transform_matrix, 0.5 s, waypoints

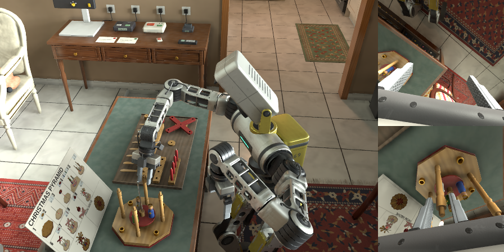R 500 -130 971, 23 25 -94, -74 67 0, 32. L 311 230 1150, 0 0 -100, 0 100 0, 110. Base. Camera 657 1003 2097, -24 -76 -60, -95 32 -2
right matrix: -0.633 -0.740 0.228 0.500 -0.694 0.673 0.254 -0.130 -0.342 0.002 -0.940 0.971; gripper: 0.032
left matrix: -1.000 0.000 0.000 0.311 0.000 1.000 0.000 0.230 0.000 0.000 -1.000 1.150; gripper: 0.110
base: 0.000 0.000 0.000

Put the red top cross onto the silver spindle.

right matrix: -0.633 -0.740 0.228 0.490 -0.694 0.673 0.254 -0.142 -0.342 0.003 -0.940 0.997
